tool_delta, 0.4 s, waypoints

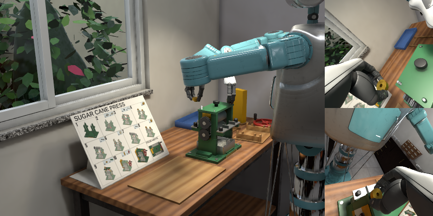R 305 410 1651, 0 100 0, -4 0 -100, 22, tips 16 29 124, 22 65 125, 4 66 124. L 136 371 1543, 0 100 0, 57 0 -82, 21, tips 15 -30 124, 21 -68 125, 4 -64 124. Base. Camera 647, -1 26 97, 100 2 0

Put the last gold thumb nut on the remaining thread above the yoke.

R499500499500500502485t503527490i498482494m500492497 L537496514500500500485t502481494i499515495m500504498 B500500500
